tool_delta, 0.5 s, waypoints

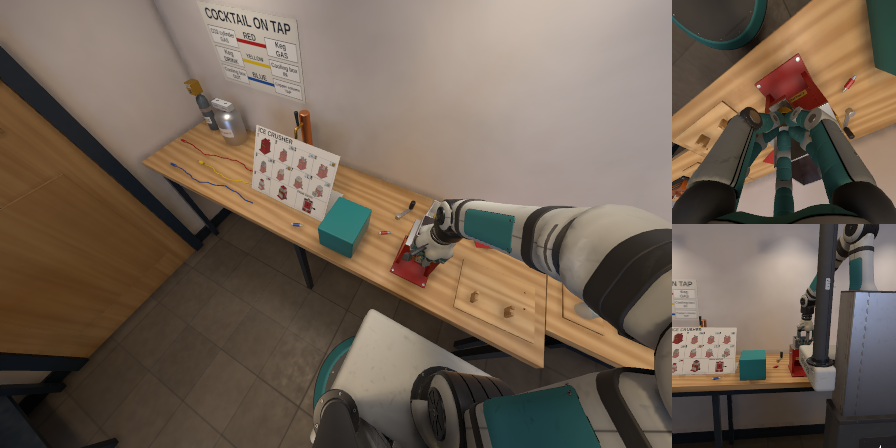R 279 633 310, 7 99 13, 44 -15 89, 12, tips 0 -14 147, 13 -4 147, 8 11 147, -8 11 147, -14 -5 147. Base. Camera 840, 0 83 55, 100 0 0

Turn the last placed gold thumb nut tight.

R500500500499500380499t500500500i500500500m500501500r501499499l500500500
